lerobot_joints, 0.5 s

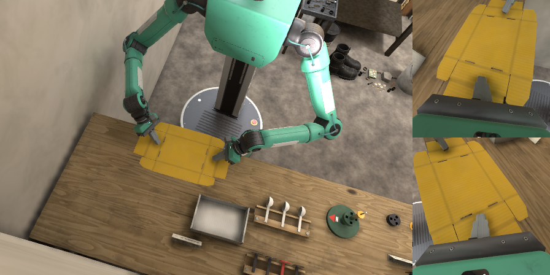R joints 16 38 -26 106 -115 69 -54, 552 -187 838, 26 60 -76, 96 -19 19, 0. L joints 23 39 -47 115 -132 57 -24, 514 86 838, 35 -58 -74, -93 -32 -19, 0. Torso joints 678. Base. Camera 1045 135 2097, -43 -9 -90, -39 92 9
{"right_j1.pos": 16.2, "right_j2.pos": 37.6, "right_j3.pos": -25.9, "right_j4.pos": 106.5, "right_j5.pos": -114.7, "right_j6.pos": 68.7, "right_j7.pos": -53.8, "right_grip.pos": 0, "left_j1.pos": 22.8, "left_j2.pos": 39.1, "left_j3.pos": -47.4, "left_j4.pos": 115.3, "left_j5.pos": -131.8, "left_j6.pos": 56.6, "left_j7.pos": -23.8, "left_grip.pos": 0, "t1.pos": 677.6, "forward.pos": 0.0, "left.pos": 0.0, "turn_left.pos": 0.0}

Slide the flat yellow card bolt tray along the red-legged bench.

{"right_j1.pos": 17.4, "right_j2.pos": 31.8, "right_j3.pos": -34.7, "right_j4.pos": 111.3, "right_j5.pos": -119.8, "right_j6.pos": 71.7, "right_j7.pos": -51.1, "right_grip.pos": 0, "left_j1.pos": 15.0, "left_j2.pos": 55.4, "left_j3.pos": -42.9, "left_j4.pos": 120.3, "left_j5.pos": -117.1, "left_j6.pos": 48.9, "left_j7.pos": -37.2, "left_grip.pos": 0, "t1.pos": 675.7, "forward.pos": 0.1, "left.pos": 0.0, "turn_left.pos": 0.0}
